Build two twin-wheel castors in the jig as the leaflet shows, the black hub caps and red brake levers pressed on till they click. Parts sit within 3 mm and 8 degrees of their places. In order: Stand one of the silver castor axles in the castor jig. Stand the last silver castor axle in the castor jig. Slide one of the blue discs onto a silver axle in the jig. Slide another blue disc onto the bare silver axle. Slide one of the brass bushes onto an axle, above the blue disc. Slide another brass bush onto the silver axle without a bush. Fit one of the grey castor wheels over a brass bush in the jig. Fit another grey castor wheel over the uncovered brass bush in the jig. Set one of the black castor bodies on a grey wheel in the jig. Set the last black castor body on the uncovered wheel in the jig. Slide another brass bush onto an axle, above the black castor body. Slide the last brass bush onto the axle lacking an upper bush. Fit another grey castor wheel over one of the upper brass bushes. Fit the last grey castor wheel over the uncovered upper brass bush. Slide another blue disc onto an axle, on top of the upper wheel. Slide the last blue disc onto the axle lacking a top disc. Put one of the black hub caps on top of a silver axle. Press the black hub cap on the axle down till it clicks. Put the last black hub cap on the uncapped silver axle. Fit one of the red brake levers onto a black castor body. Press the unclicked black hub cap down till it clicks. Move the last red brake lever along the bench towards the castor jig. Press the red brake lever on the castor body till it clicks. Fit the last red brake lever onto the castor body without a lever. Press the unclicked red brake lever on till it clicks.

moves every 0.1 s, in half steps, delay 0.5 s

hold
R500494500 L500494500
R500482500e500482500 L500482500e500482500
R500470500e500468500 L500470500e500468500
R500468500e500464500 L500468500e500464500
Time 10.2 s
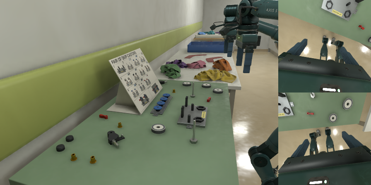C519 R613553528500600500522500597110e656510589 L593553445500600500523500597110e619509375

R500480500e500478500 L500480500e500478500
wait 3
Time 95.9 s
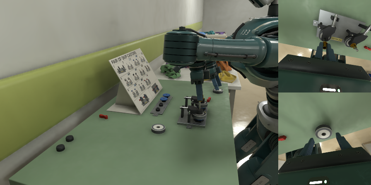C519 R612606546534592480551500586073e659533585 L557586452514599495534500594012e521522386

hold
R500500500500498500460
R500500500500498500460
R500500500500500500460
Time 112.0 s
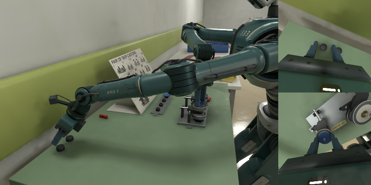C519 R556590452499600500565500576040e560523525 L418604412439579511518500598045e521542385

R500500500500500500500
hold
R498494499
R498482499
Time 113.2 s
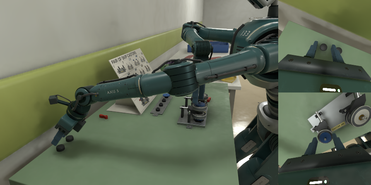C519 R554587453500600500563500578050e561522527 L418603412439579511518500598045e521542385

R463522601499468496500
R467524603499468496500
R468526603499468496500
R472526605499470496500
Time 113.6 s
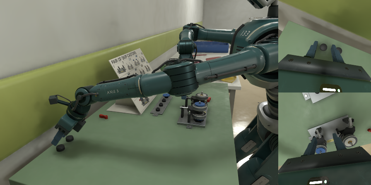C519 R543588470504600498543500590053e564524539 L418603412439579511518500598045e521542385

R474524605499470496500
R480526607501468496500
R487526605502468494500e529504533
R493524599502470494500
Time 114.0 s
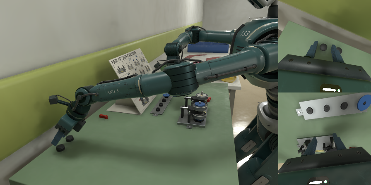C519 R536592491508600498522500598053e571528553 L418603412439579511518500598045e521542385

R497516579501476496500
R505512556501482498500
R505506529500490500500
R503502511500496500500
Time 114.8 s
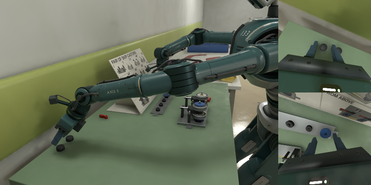C519 R531601528514599502484500599053e583532568 L418603412439579511518500598045e521542385

R501512498
R501524498
R500532500
R500528500
R500518500
hold
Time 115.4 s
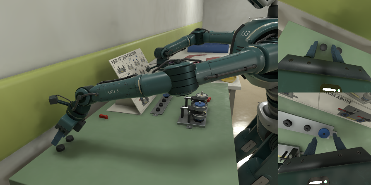C519 R531601528514599502483500599053e584532569 L418603412439579511518500598045e521542385

hold
R500500500500500500460
R500500500500500500460
R500500500500500500460
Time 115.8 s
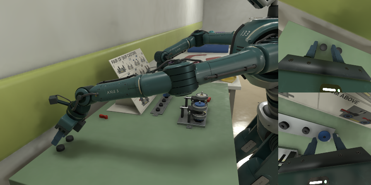C519 R531607528514599502484500599053e583535568 L418604412439579511518500598045e521542385

R500500500500500500460
R500500500500500500490
R500500500500500500490
R500500500500500500490
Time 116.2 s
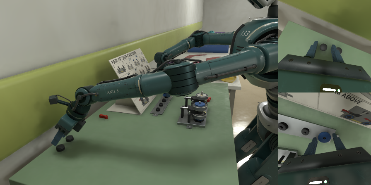C519 R531607528514599502484500599047e583535568 L418603412439579511518500598045e521542385

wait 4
R500486500
R503472497500496500500
R514454482500486500500
R529446463500476500500
R544444443500472500500
R555448428501470498500
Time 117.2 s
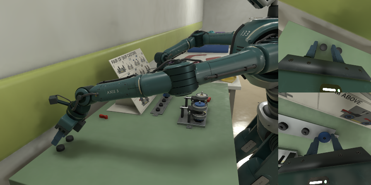C519 R531607528514599502484500599041e583535568 L418603412439579511518500598045e521542385

R560456419501470498500
R563460417498472499500e482474479
R565466418498472499500e477476474
R565468416500470500500e471476465
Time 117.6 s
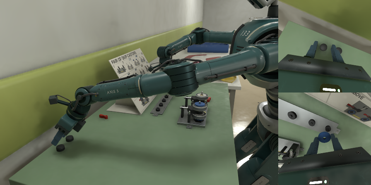C519 R535598523513599504472500596041e584531569 L418603412439579511518500598045e521542385

R565474416501470498500e466480457
R563478415499470497500
R558484424499470497500
R551492435498470499500
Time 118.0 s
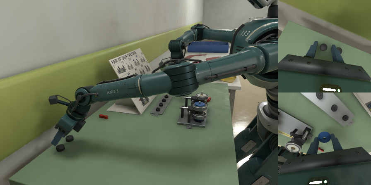C519 R548589507511599507453500588041e582526566 L418604412439579511518500598045e521542385

R533500456500476500500
R516506478500486500500
R504506495500494500500
R500502500498498499500
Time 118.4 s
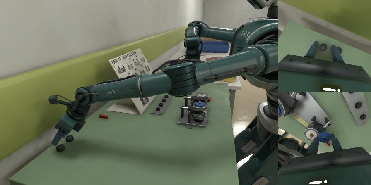C519 R561583489510599509434500576041e575522558 L418603412439579511518500598045e521543384

R500500500
hold
hold
hold
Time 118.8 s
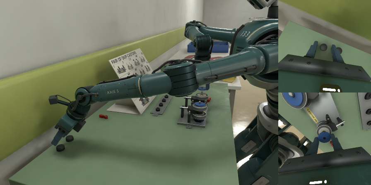C519 R567584482509599511424499565041e570521550 L418603412439579511518500598045e521543384

hold
R500506500 L500508500
R500514500 L499516502
R500518500 L499528502
R500518500 L499534502
R500520500 L500532500
R500520500 L500522500
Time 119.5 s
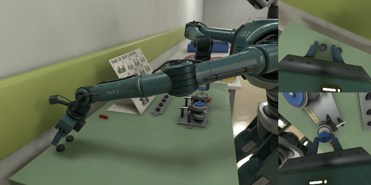C519 R567584482509599510424500565041e570522550 L418604412439579511518500598045e521543384

R500518500499500502500 L499510502
R500514500 L500504500
L500500500
hold
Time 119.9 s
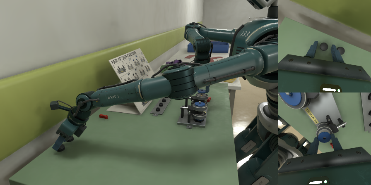C519 R567587482509599510424500565041e569523550 L418610412440579511518500598045e521546387

hold
L500500500500500500460
L500500500500500500460
L500500500500500500460
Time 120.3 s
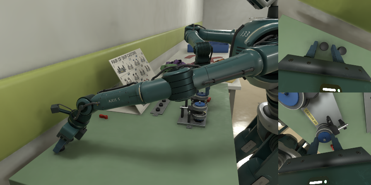C519 R567591482508599510424500565041e569525550 L418612412439579511518500598045e521548388

L500500500500500500464
hold
hold
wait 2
R500500500500500500510
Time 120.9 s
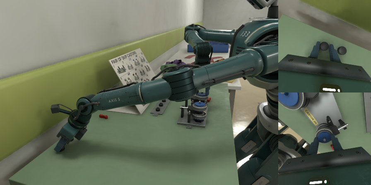C519 R567591482508599510424500565041e569526550 L418612412439579511518500598029e521548388

hold
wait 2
R500492500 L500496500500502500500
R500478500 L500486500500504500500
R499468508498504499500 L509478505500512500500
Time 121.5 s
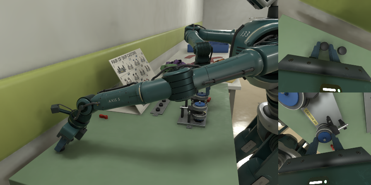C519 R567591482508599510424500565048e569526550 L418612412439579511518500598028e521548388

R501466523497514501500 L523474514500524500500
R502470551494524504500 L541474524500534500500e516478438
R504478583494530506500 L557474533502540501500e520476431
R505482607493532508476 L574476539501540498500
R507486614496532507500 L585478542501540498500
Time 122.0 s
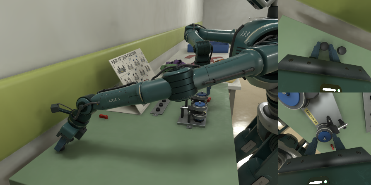C519 R567589482508599510424500565051e569525550 L418610412440579512519500598028e521547387

R506486611496530507500e619500585 L590478546501542498500
R505486607496526507500 L598480549500542500500
R504488590498522506500 L603482552500542500500
R503490562499514504500 L607482554501542498500
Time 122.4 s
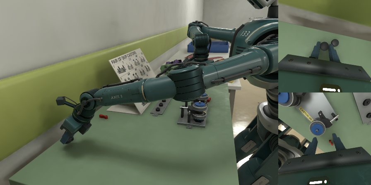C519 R567583492507600505434500575051e578522562 L425605417443578525540500592028e524543376

R500494534501508503500 L609484552501542498500
R498498514 L611486553501540498500
R499500504 L613488554501540498500e518490476
R500500500 L611486553501538498500e514488482
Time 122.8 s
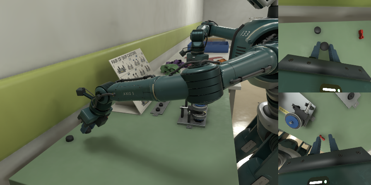C519 R568580515502600500452501588027e603522581 L444600426453579540564500577028e530540363

L611486553500538500500
L613486554500538500500
L614486552500538500500
L612486551501536498500
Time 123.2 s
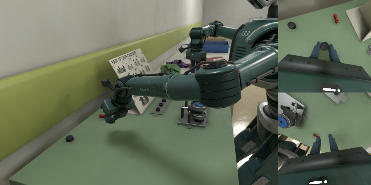C519 R569578524500600500458500591027e613523585 L467597437466579552584500555028e536539355

L612486551501536498500
L614488552501536498500
L614486552500536500500e481492521
L612486551500534500500
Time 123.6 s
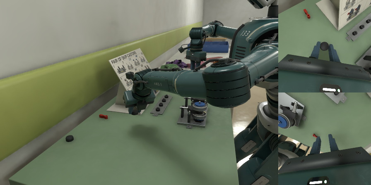C519 R569578524500600500458500591027e612523585 L490594448481579559595500530028e539537352

L612486549500534500500
L612486549501534498500
L612486549501534498500
L610486549500534500500
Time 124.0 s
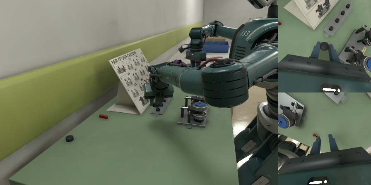C519 R569578524500600500458500591027e612523585 L513591458497579562600500505028e537537353

L608486548500534500500
L603484544500532500500
L587486537501526498500e471490575
L559490526500518500500e481492557
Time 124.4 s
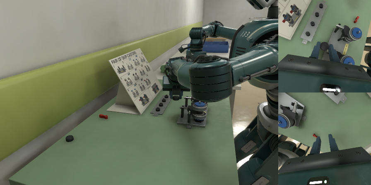C519 R569578524500600500458500591027e612524585 L537588469512579561598500480028e532537360

L533494515500510500500e489498532
Le496500513
hold
hold
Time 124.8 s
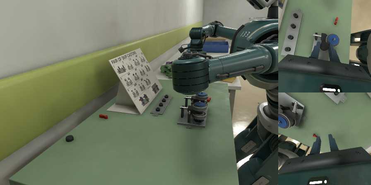C519 R569578524500600500458500591027e612524585 L559585478527579556590500457028e524537375

hold
hold
hold
hold
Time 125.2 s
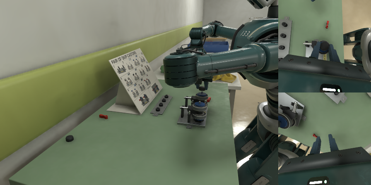C519 R569578524500600500458500591027e612523585 L568583482531579553586500449028e521536384

L500504500
L502510501
L502514501
L500516500
L500516500
L500516500
L499510502
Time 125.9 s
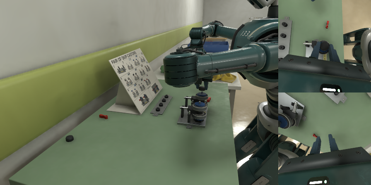C519 R569578524500600500458500591027e612523585 L568583482531579553586500449028e521536384

hold
hold
L500502500500500500510
hold
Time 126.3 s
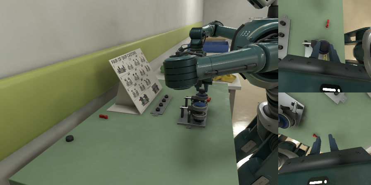C519 R569578524500600500458500591027e612523585 L568587482531579553586500449028e521538384

hold
hold
L500498500
L500486500
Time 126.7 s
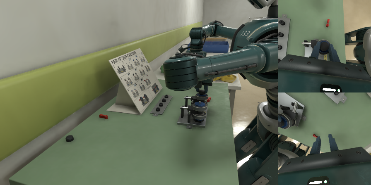C519 R569578524500600500458500591027e612523585 L568588482531579553586500449028e521538384

L500474500
L500476500494498504500
L500486500487500508500
L500494500477500513500
L497498501469500517471
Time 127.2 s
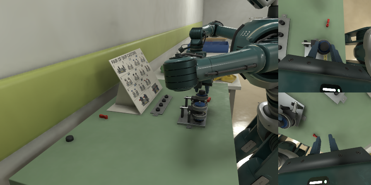C519 R569578524500600500458500591027e612523585 L568588482531579553586500449038e521539384

L500502500467500519500
L500502500466500520500
L500502500466500520500
L498502499466500520500e509454583
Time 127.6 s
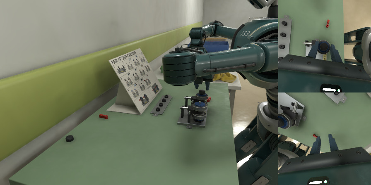C519 R569578524500600500458500591027e612523585 L568584482529582550586500450038e520535387

L499502497467500519500
L499502497472500516500
L500504500479500512500
L500504500487500508500
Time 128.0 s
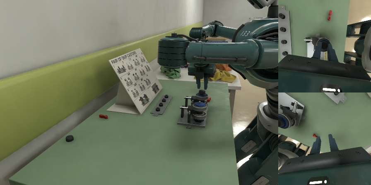C519 R569578524500600500458500591027e612523585 L568584482520592533586500449020e518526402

L500504500492500504500
L500506500
L500510500
L500514500
